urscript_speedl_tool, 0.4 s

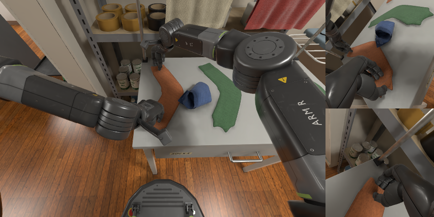R -24 417 554, 2 100 -5, -45 5 89, 18, tips 15 31 125, 21 64 125, 4 63 126, -12 63 122, -28 66 109. L -27 417 224, 1 100 3, -48 3 -88, 23, tips 15 -27 124, 21 -65 125, 4 -64 125, -13 -63 122, -28 -65 109. Base. Head 0 46. Camera 1253, 0 82 57, 100 0 0

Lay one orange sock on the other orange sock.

speedl(in_tool([0.002, -0.011, 0.001, 0.00, 0.00, 0.00]), a=5) # right
rq_move(251) # right
set_thumb([0.001, 0.016, 0.001]) # right
set_index([0.000, -0.015, 0.000]) # right
set_middle([0.000, -0.019, 0.000]) # right
set_ring([0.000, -0.016, 0.000]) # right
set_little([0.000, -0.020, 0.000]) # right
speedl(in_tool([0.001, -0.011, 0.000, 0.00, 0.00, 0.00]), a=5) # left
rq_move(227) # left
set_thumb([0.000, -0.010, 0.000]) # left
set_index([0.000, 0.013, 0.000]) # left
set_middle([0.000, 0.013, 0.000]) # left
set_ring([0.000, 0.016, 0.000]) # left
set_little([0.000, 0.016, 0.000]) # left
set_base([0.000, 0.000, 0.000])
set_head([0.00, 0.00])
